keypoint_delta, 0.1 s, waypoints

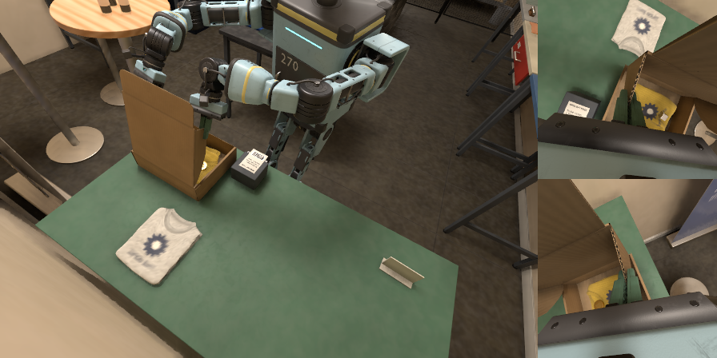R -397 618 764, -37 80 -48, -75 4 66, 3. L -156 623 617, -18 89 -41, -94 -4 34, 3. Base. Camera 900, 8 81 58, 99 -10 0

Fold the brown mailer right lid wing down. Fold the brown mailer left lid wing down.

R507511514497492489490494495 L508509515492494491501495488 B500500500
